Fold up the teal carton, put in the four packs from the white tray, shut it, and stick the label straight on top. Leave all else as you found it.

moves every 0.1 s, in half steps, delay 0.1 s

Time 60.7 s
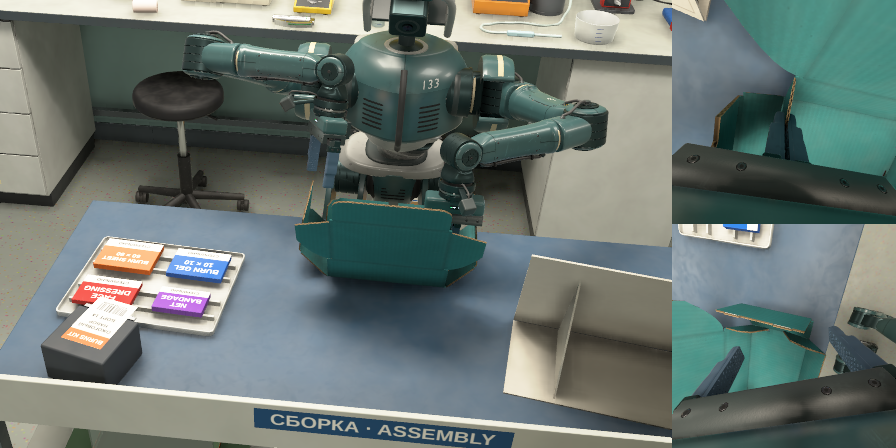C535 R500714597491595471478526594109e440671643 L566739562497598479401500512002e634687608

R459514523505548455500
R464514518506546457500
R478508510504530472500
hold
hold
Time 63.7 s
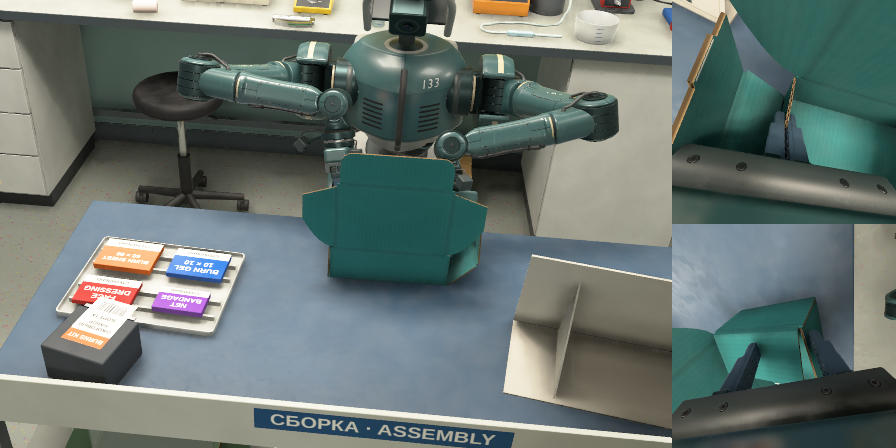C535 R515731593512588455518543589064e437682640 L566742569499581441400500503002e639683611

R526518494518500497500
R522524494525502496500
R512530495528502495500
R506534497528500495497
R498536499525500496500
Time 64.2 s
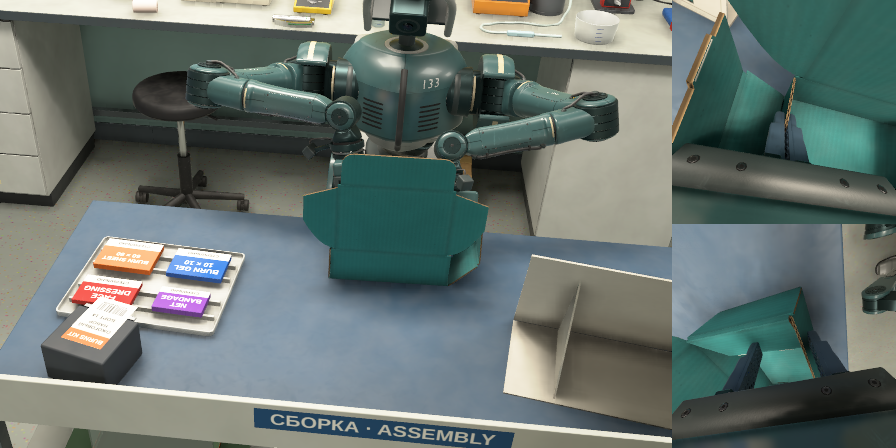C535 R520735592514595473520524595057e442683634 L566742569499581441400500502002e639683611

R493536500520502498519
R491532508516502500500
R491526516513500501532 L501506498
R493510519508492502500
R491504520505480503527e497496505
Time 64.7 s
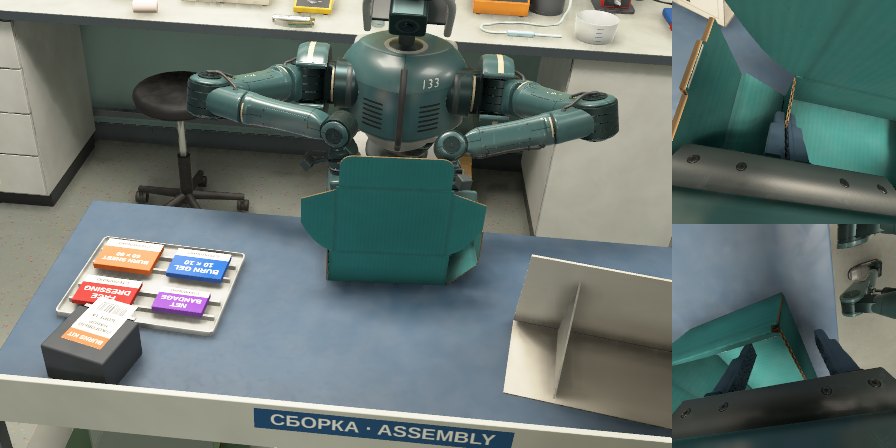C535 R520742594517598487518510598080e442688632 L566742569498581442400500503002e639683611

R483502518503462506500
R472502512502442508500
R462504501499424509500
R456504488496410514493
R458504476492404518500
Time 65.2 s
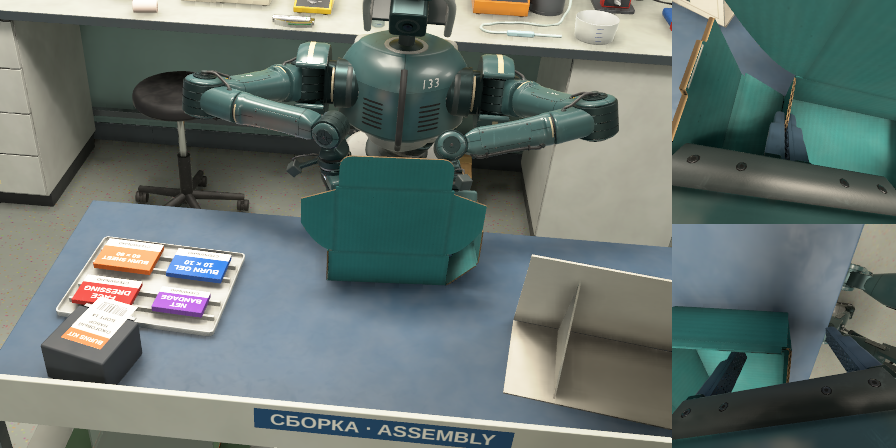C535 R513742597514599495468509594103e439689634 L566742569498581442400500503002e639683611

R468504468487404518483e505498496
R478502462484408521500
R488500461481414521482
R499498462479420520500
R505498468479430520481
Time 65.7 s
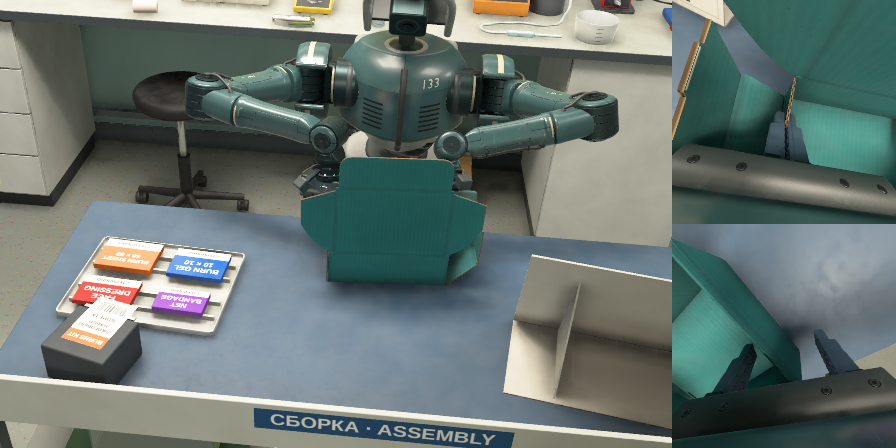C535 R507742589501599488407505537071e441690633 L566742569498581442400500503002e639683611

R509502480483458513500
R511506493487484506481
R510510499490498501500
R504512500492500502460
R500510500495500501460
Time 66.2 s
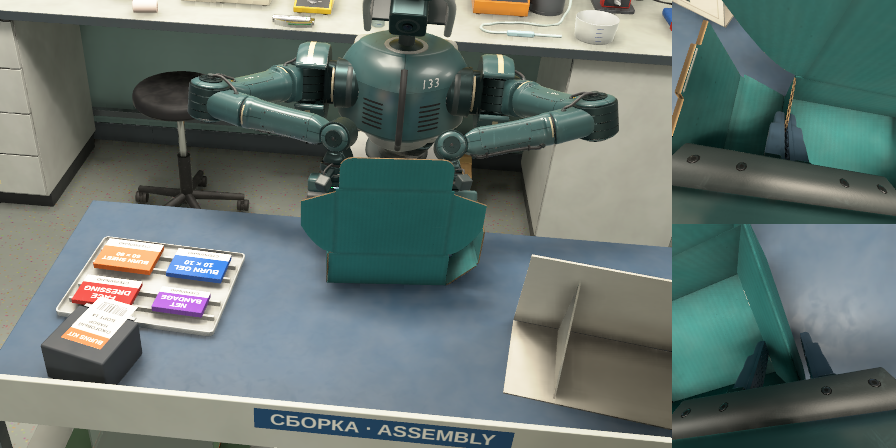C535 R509743585497596474401500511038e443689631 L566742569498581442400500503002e639683611

R499508502497500501466
R500510500497502501500
R501512498
R502514497496504502500
R502514497
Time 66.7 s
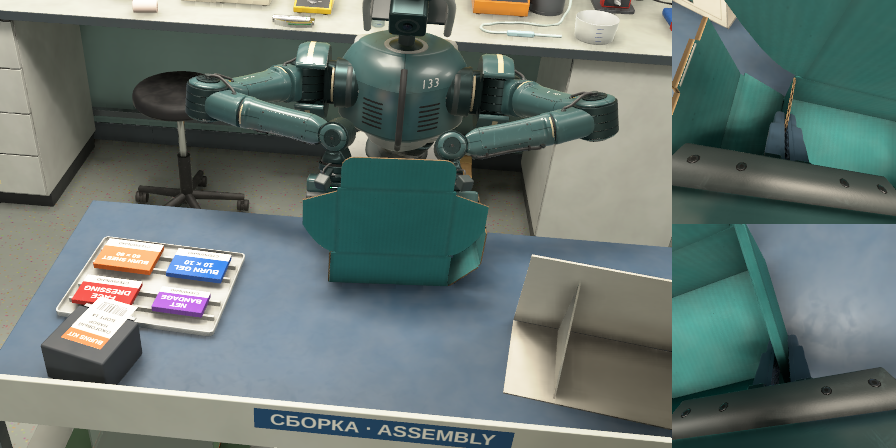C535 R509744585498596471400501509011e441690632 L566742568499581442400500502002e639683611

hold
hold
hold
hold
hold
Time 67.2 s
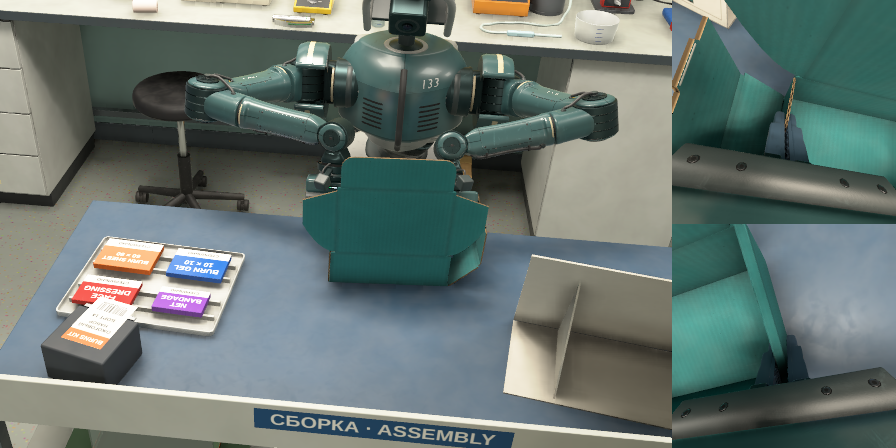C535 R508744585499596470400501508009e441690633 L566742568499581441400500502002e639683611

hold
R505512503 L496506502502502501528
R507512511
R506512517
R502512520
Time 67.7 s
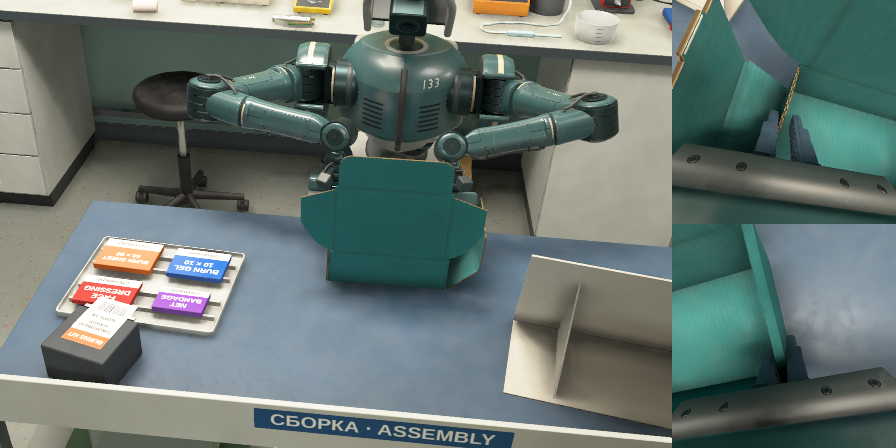C535 R509744587497595470401500510008e442690632 L566743569498581442400500502021e639684611

R501512519
R502512517e498494503 L501496503
Re499496502 L500472516
L500446532
L502426545
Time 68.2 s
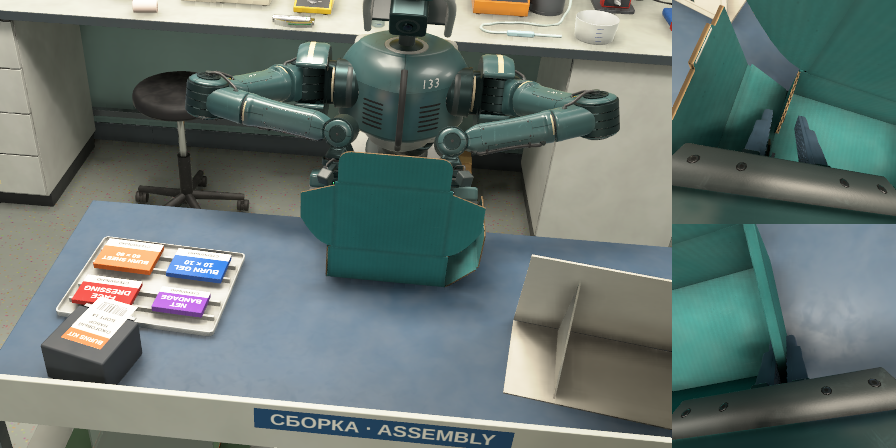C535 R510744590496595470401500511008e441688633 L566739571498581442400500503030e640682612

L503418550503500499530
R500512504500500500500 L504418549511504502500
L510424538522508506500e526470531
L537442512527508509500
L563466483527508509500
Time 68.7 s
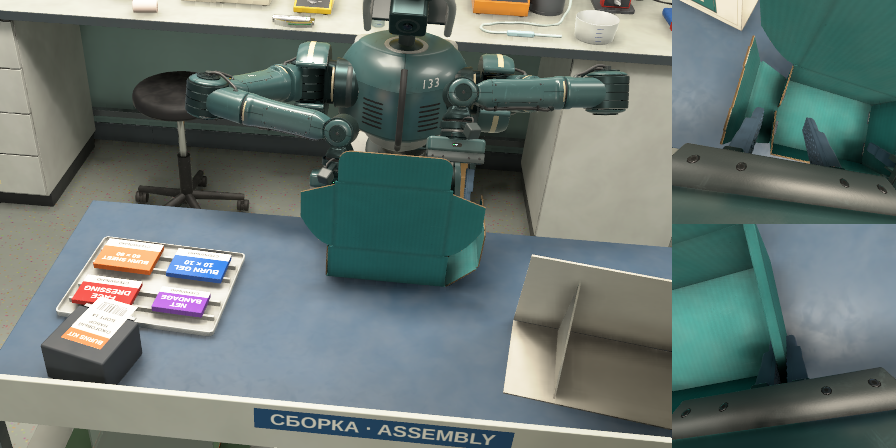C535 R510744590496595469401500511008e441688633 L568718583494587451400496506056e644673618

L579490463527508509500
L582502455527510509500
L577508454526510508500
L572508456526508508500
L566506462526508508500
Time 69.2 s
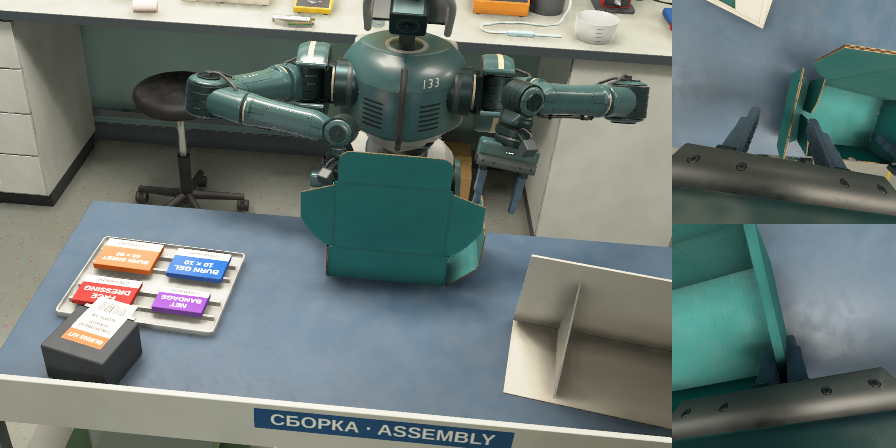C535 R510744590496595469401500511008e441688633 L589716573483595475402486512060e658681626

L555504469523508509500
L532502481516506505500
L511502493
hold
hold
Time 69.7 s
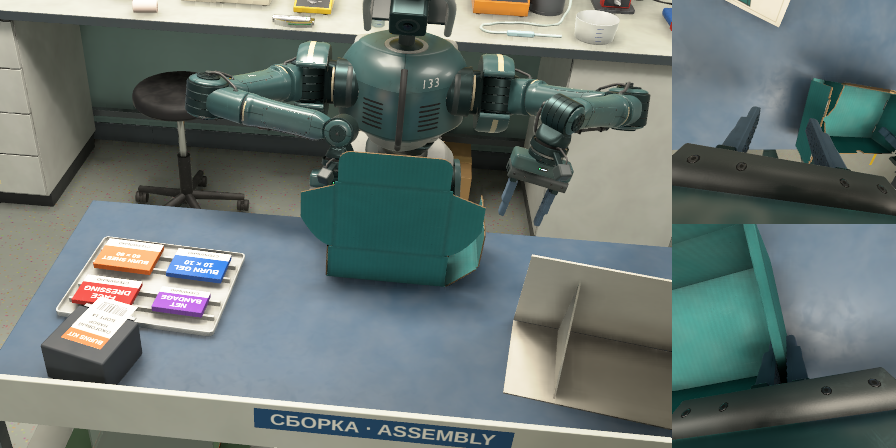C535 R510744590496595469401500511008e441688633 L598717567478597490403479514060e659685625

L486540496e499508497
L476578493e502518497
L480592495
L484578500
L476544502
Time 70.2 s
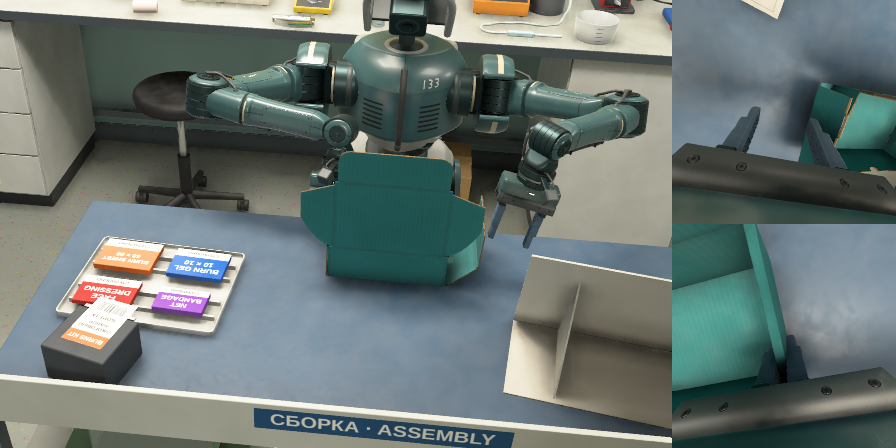C535 R510744590496595470401500511008e441688633 L594732567478597490403480514060e659688624

L466510503
L463490504
L465486505
L465488505
L465490505
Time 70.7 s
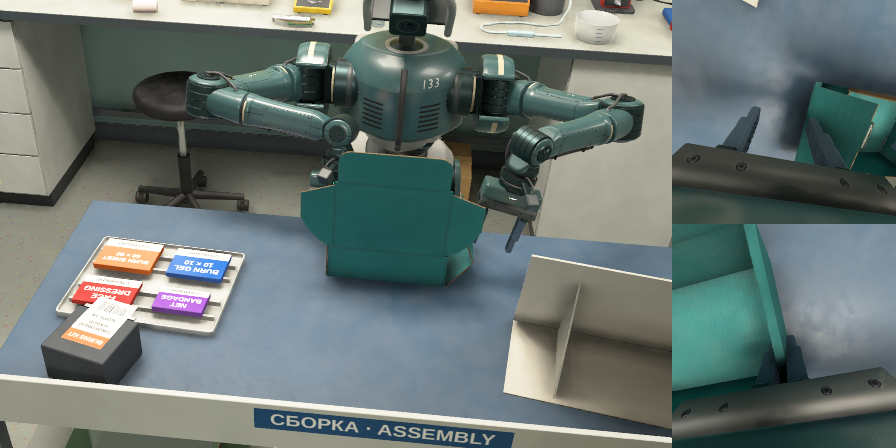C535 R510744590496595470401500511008e441688633 L586733568478597489403480514060e656689621

L463494504
L463498504
L463502504
L465506505
L465508505e479492488
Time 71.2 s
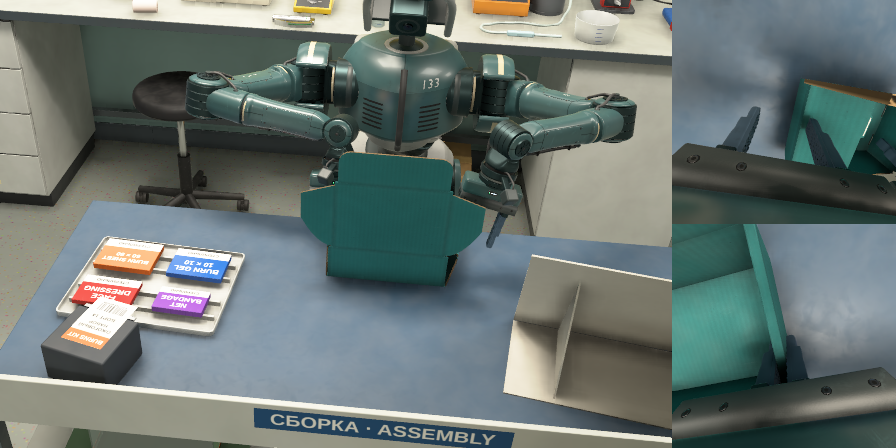C535 R510744590496595470401500511008e441688633 L576732569478597489403479514060e650687617

L467510504
L480508502
hold
hold
L497506501
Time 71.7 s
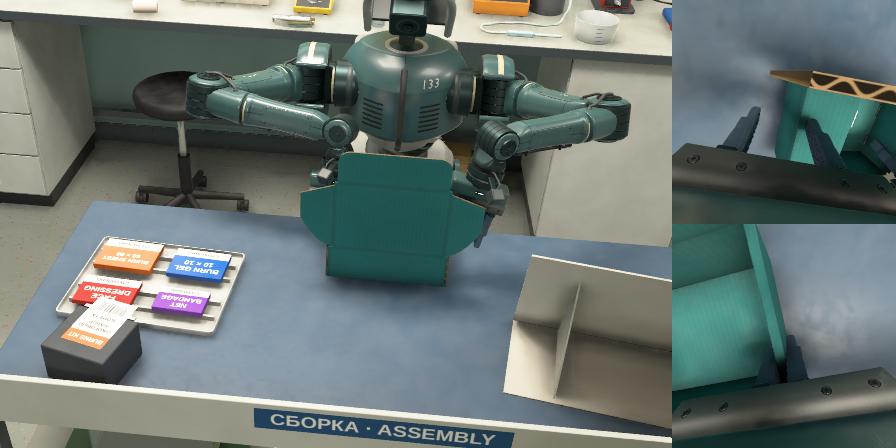C535 R510744590496595470401500511008e441689633 L571732569478597489403479514060e647686615

L495508501500500500500
L480516502499500502500
L466526503496500502497
L464534502491498495500
L471538502485496487496
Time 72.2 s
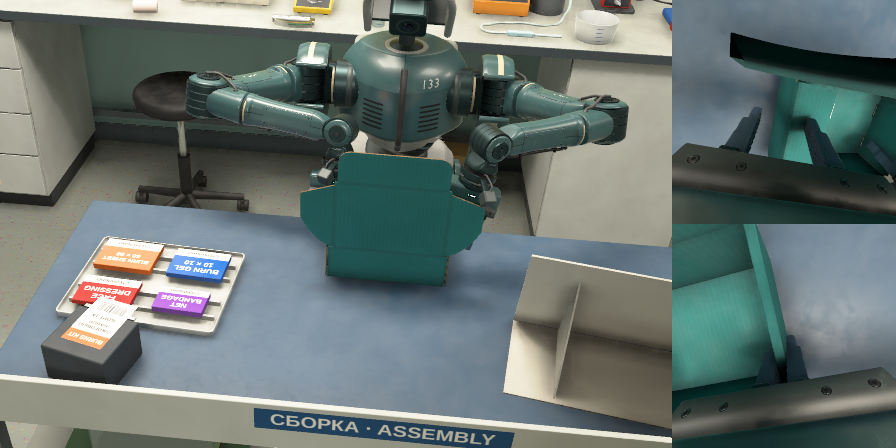C535 R510744590496595470401500511008e441689633 L567735570477596487403478514057e645686614

L481536501480496482500
L490532501477494480491
L498528499473494482500
L503526499472494484465
L505520499478496490500
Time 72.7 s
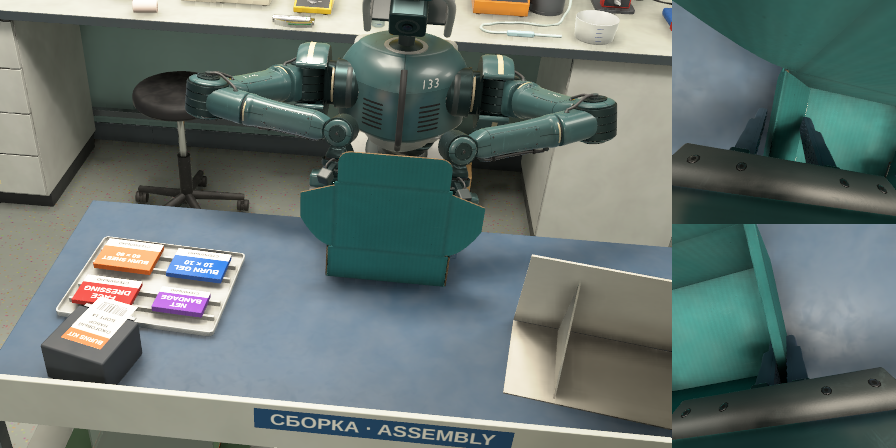C535 R510744590496595470401500511008e441689633 L563743570492594466401496512040e639684611

L507514500486498496500
L510514499490500501500
L507518500490500501500
L504520500490502501500
L504522500493502500500
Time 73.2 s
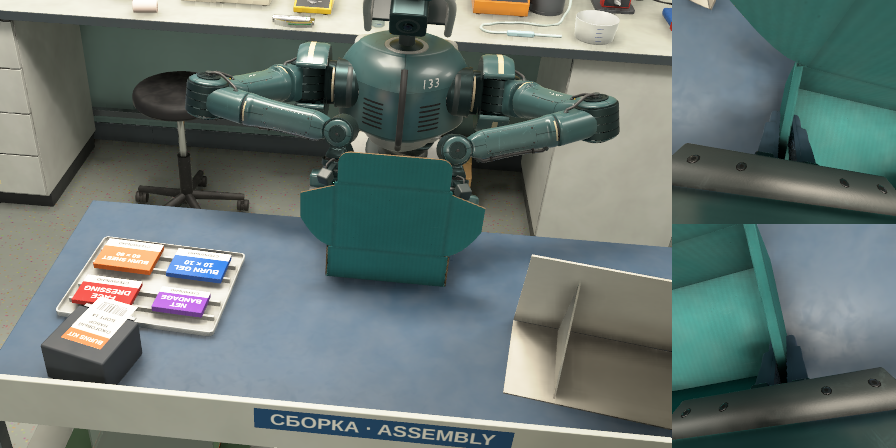C535 R510744590496595470401500511008e441689633 L566745570495588452401500511012e640684611

L503522499497500501500e500500500
Le498500499
L502514501504500500497
hold
hold
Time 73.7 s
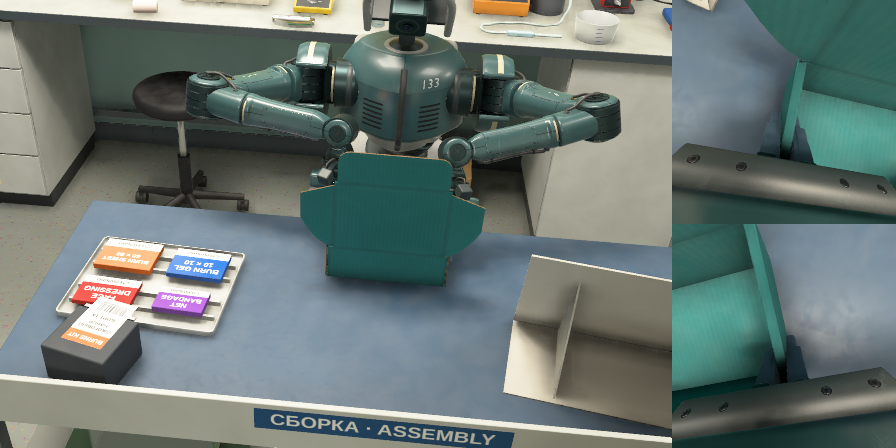C535 R510744590496595470401500511008e441689633 L566746570494586449401500511009e641684612

hold
hold
R501500498500500500500
hold
hold
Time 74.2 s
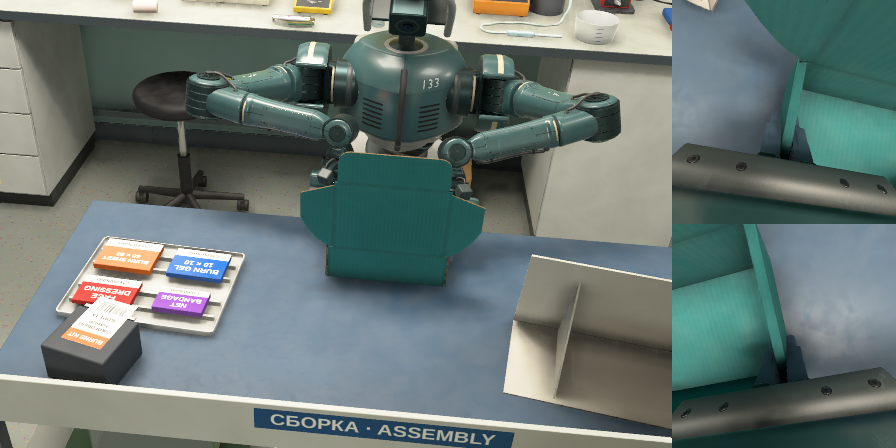C535 R510744590496595470401500511008e441689633 L566746570494586449401500511009e641684612

hold
R500502500500500500510 L500516500
R500502496498500499507 L500524500
R497508482493500500500 L502530501
R495512465485500503500 L502538501
R494510455482500503500 L502544501
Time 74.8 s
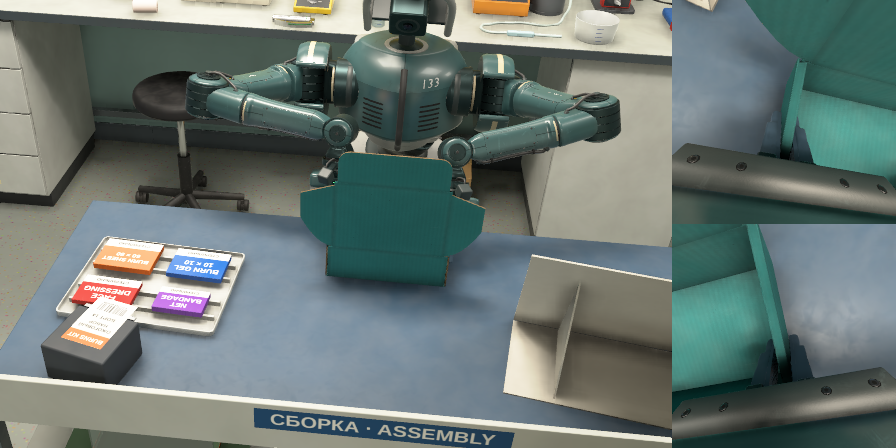C535 R510744589497594467401500511015e441689633 L566746570494586449401500511009e641684612

R493504452480500502500 L500544500
R493502452480500502500 L502546501
R492502454483500502493 L502550501
R496502467490500501500 L502554501
R496504484 L500554500
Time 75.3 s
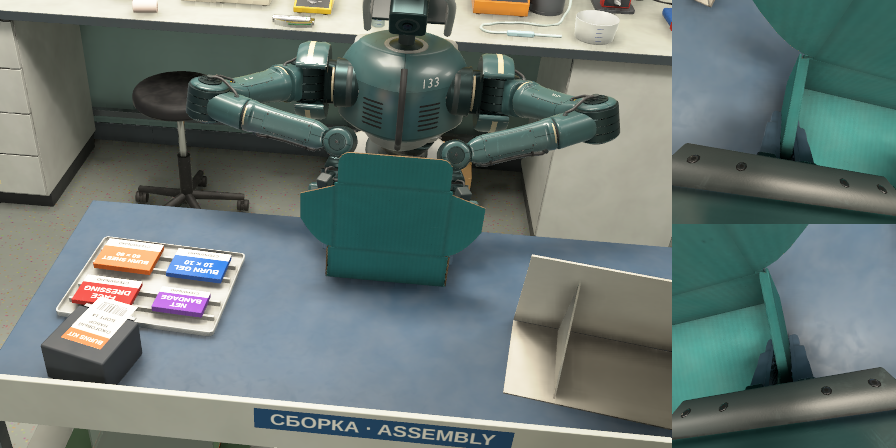C535 R509745578495588452401500510015e442691632 L566748570495585448400500510009e640685611

R497510489 L500552500
R499518490
R499528490
R498534492
R499536495
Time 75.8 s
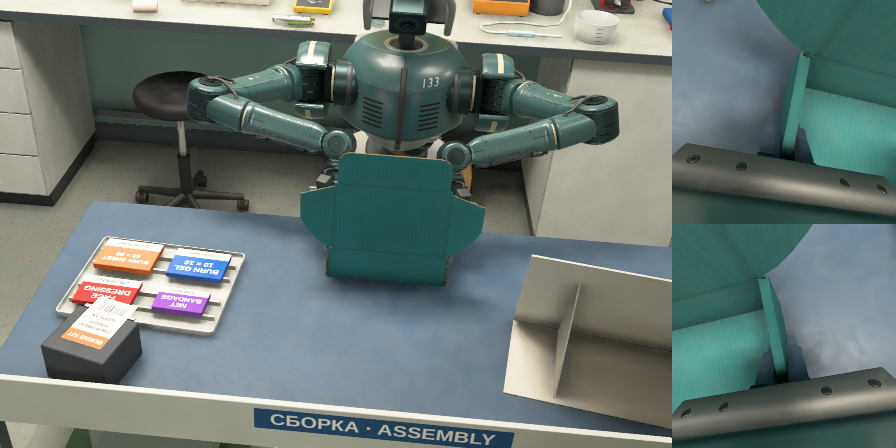C535 R508746577495586450401500511009e442692632 L566749570495586450400500510009e640686611

R499542495
R499546495
R499548495
hold
hold
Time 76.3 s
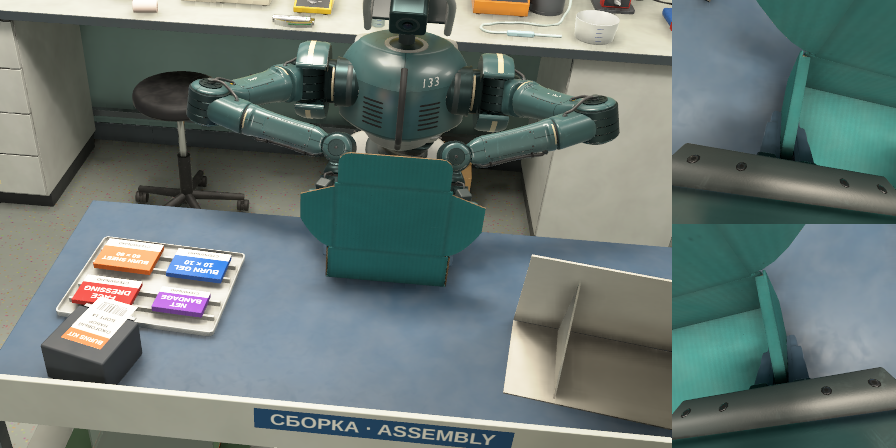C535 R508747577495587451401500511009e442692631 L566749570495586450400500510009e640686611

hold
hold
hold
R498526492497500501525 L501534498500504500526
R498510492 L501518498
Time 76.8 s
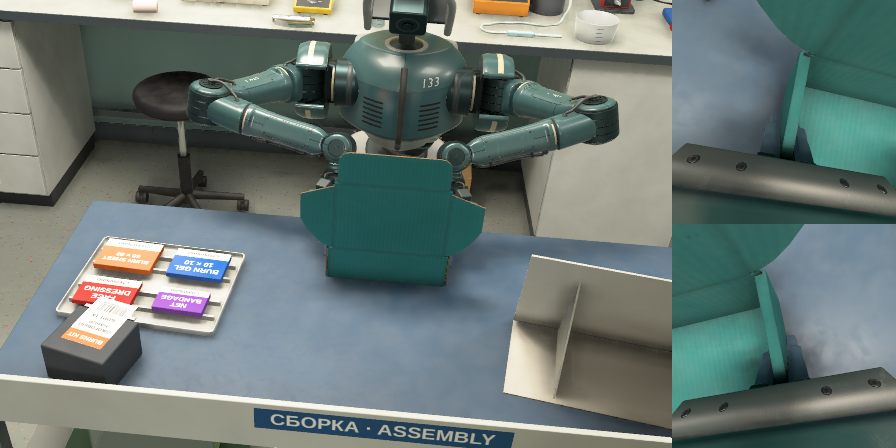C535 R508747577495587451401500511009e442692631 L566749570495586450400500510009e640686611

R498498492 L502502497498502499500
R498482492 L502488497
R499462497 L500464500
R503438506 L500436507
R504418521e499454513 L502416520
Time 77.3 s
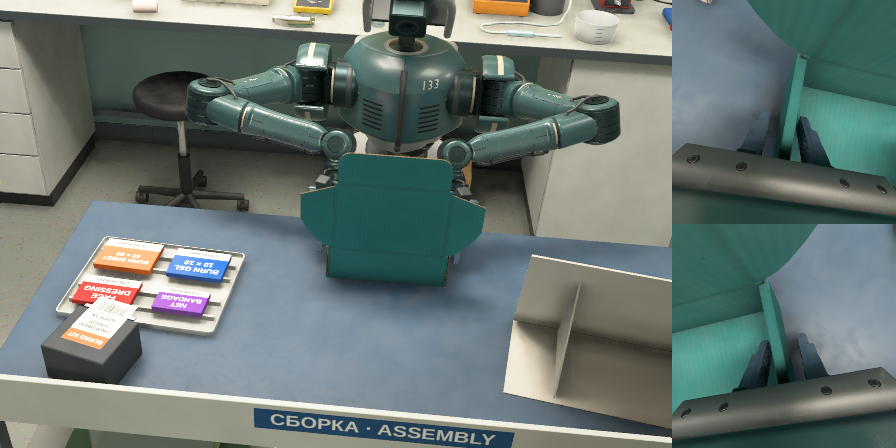C535 R508743576494587451401500511034e442691632 L566746571495587451401500511035e641684612

R498408531501504498540e494448522 L508410530500500500523
R470418536504526493540 L530428529
R435438536508550486540 L553452519
R414454533510560483540 L566464513503500499500e559496546
R403464532510562483540 L569464512504498500500e557496549
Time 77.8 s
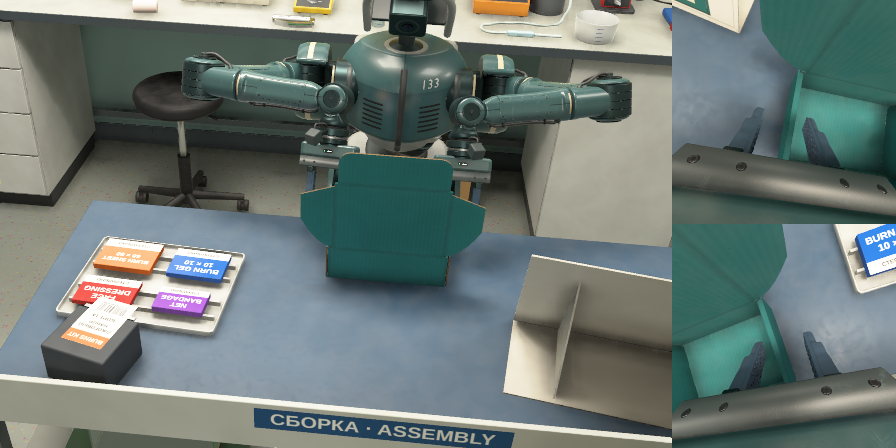C535 R502722584490588454404505529054e438680639 L572726577495587450401500511056e648676619

R395474530512562484540 L566464513
R390484527512564484538 L564468514503500499500
R388492523512564484500 L556472511503500499500
R390494522510562483500 L543478509
R391494520510560483500 L525488505
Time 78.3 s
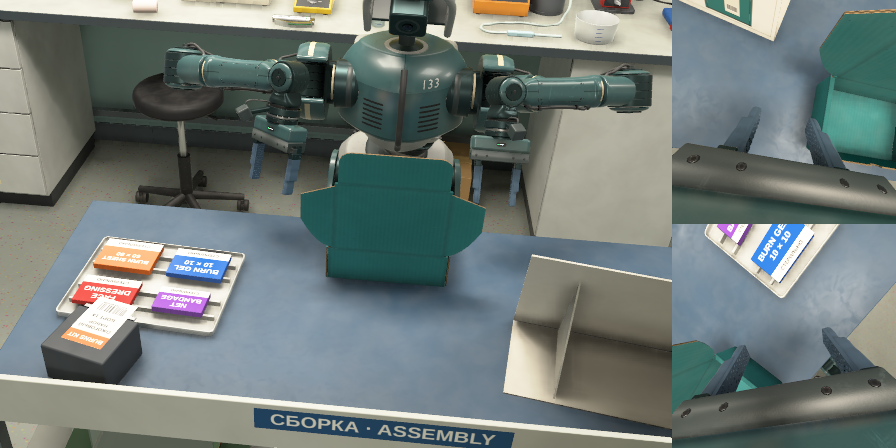C535 R474715592484594471438513577099e426683654 L589717580495588453401500511058e662678632

R393494521511560485500e475514548
R398496520511562485500e481510540
R404496518509562484500e485512533
R411496518510562483500e489514524
R419496516512562484500e493508517
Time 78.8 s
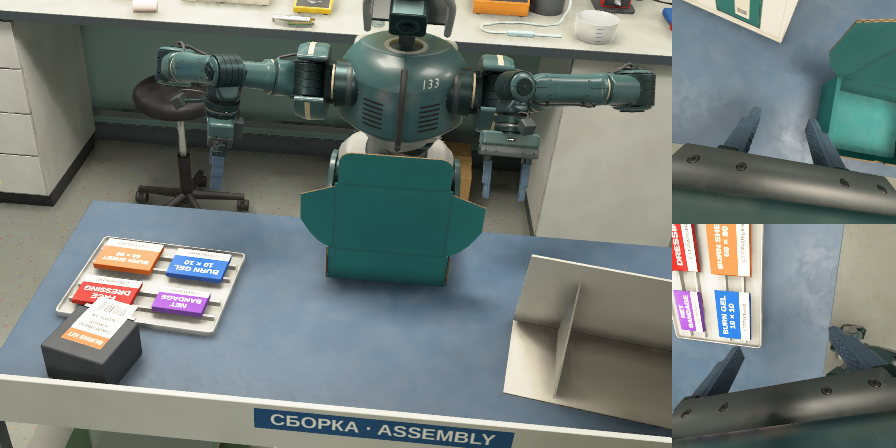C535 R446714598488599488491511599110e420687666 L593715581495588453401500510058e664678634

R429496515511560485500e496504511 L501500498
R440496512508556486500e497502510
R465498508505536491500 L500500500
hold
hold
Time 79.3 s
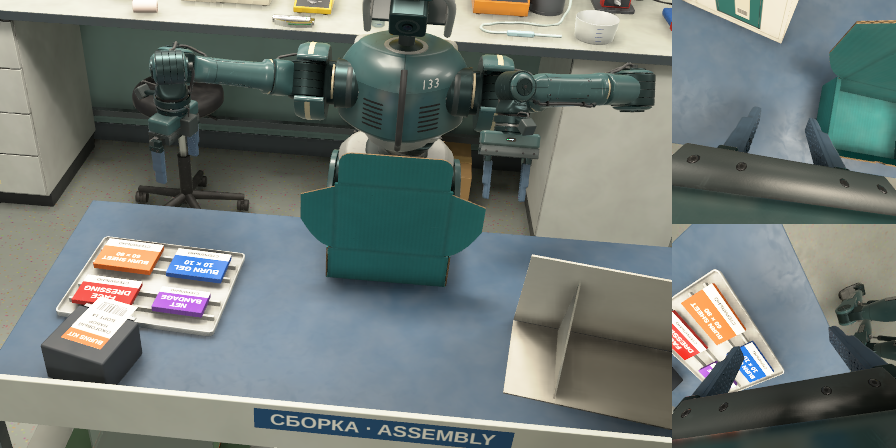C535 R429713601500600500541500591110e419689669 L593715580495588453401500510058e664678634

R501500498500500500500
hold
hold
hold
B503496507
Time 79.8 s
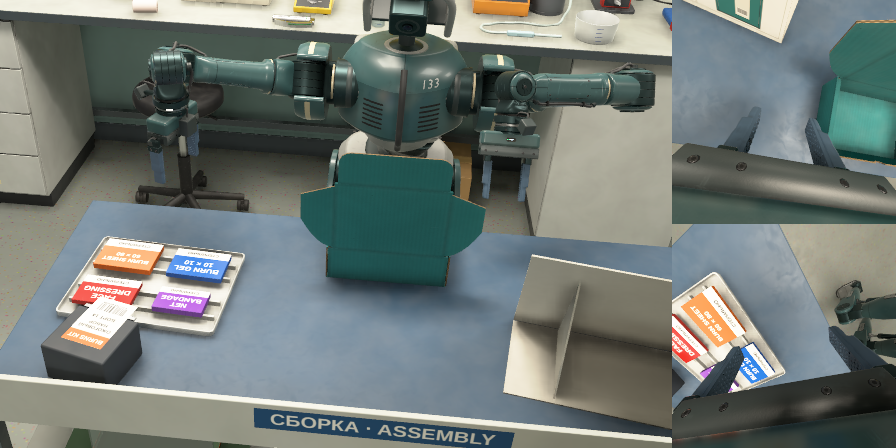C535 R429713601500600500542500591110e419689669 L593715580495588453401500510058e664678634

B509488518
B517480531
B522474540
B525471546
B526470548
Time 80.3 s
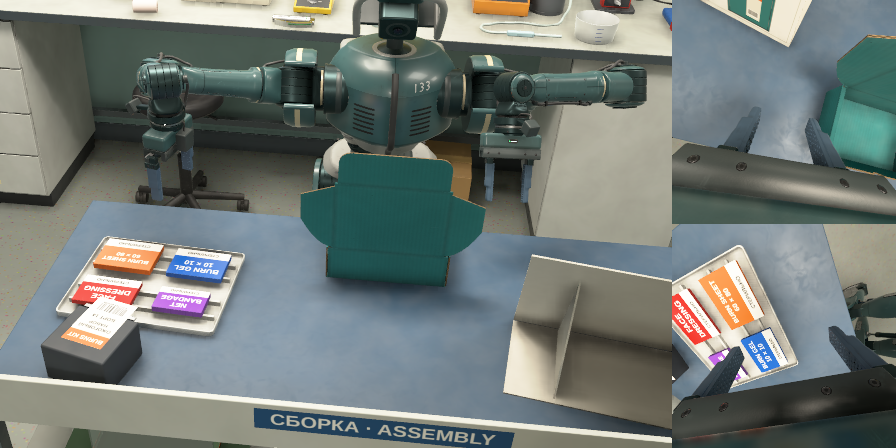C535 R430712583500600500532500595110e414689653 L594715579500588453400500501058e661678638

B525471546
B522475541
B516481532
B510488519
hold
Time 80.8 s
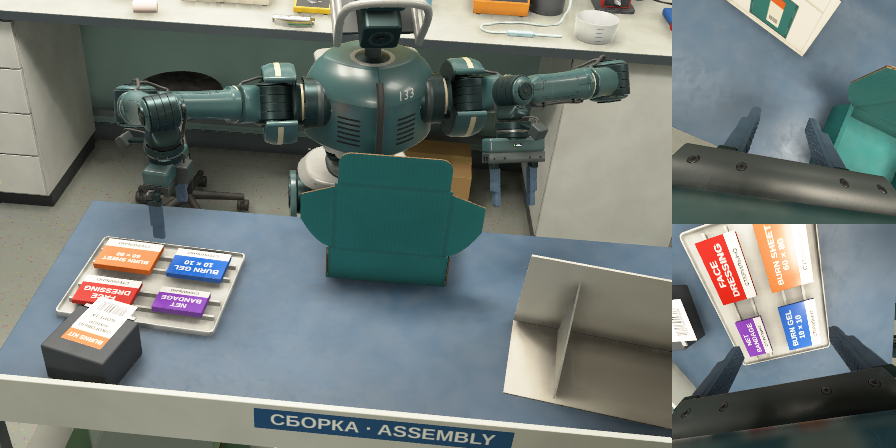C535 R434713556500600500518500598110e407689620 L597715576507588453401500486058e654678644

hold
hold
R500500500
hold
hold
hold
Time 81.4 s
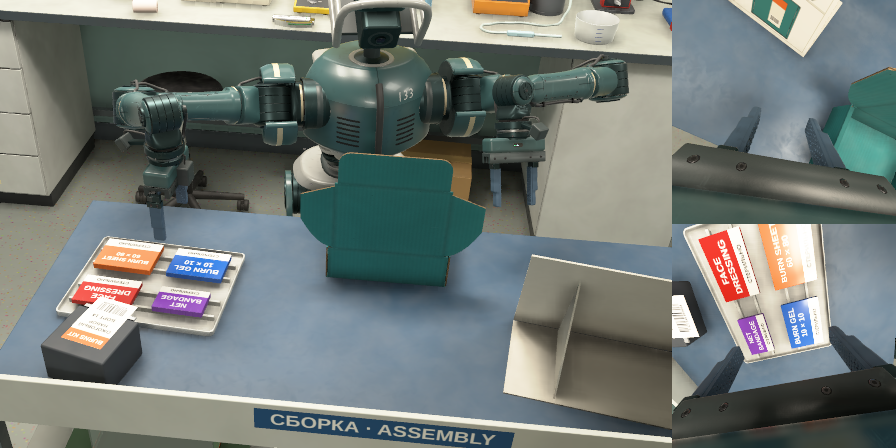C535 R434713555500600500518500598110e407689618 L597715576507588453401500485058e653678645

R508516470500500500466
R515532437
R519546423
R519552428
R513562445
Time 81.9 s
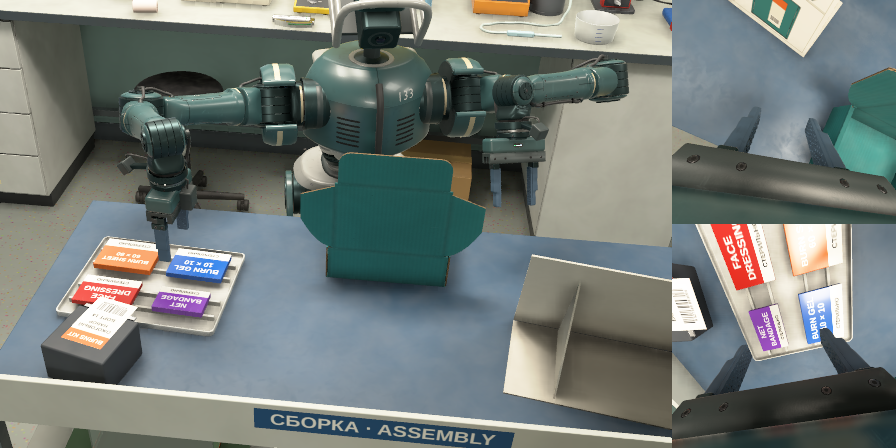C535 R437720543500600501518499598084e412688611 L597715576507588453401500485058e653678645

R509564464
R505554484
R501538494
R500520500
R500506500500498500500
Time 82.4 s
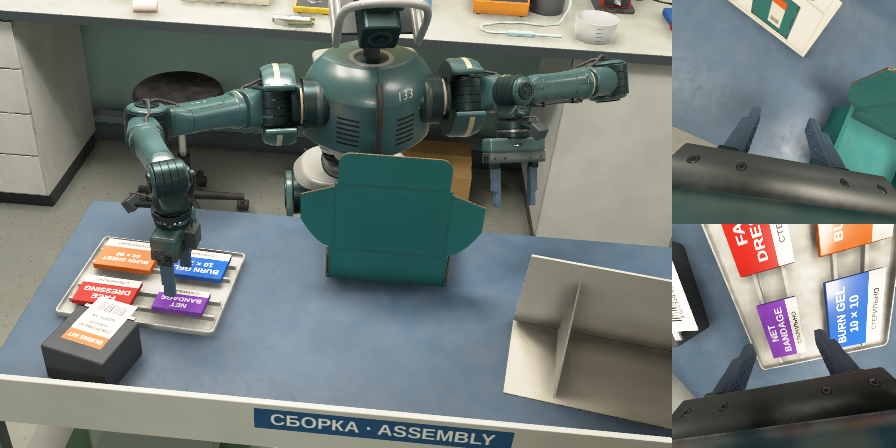C535 R438733536500600500518500598076e415692606 L597715576507588453401500485058e653678645

hold
hold
R498520499
R498538499
R498546499
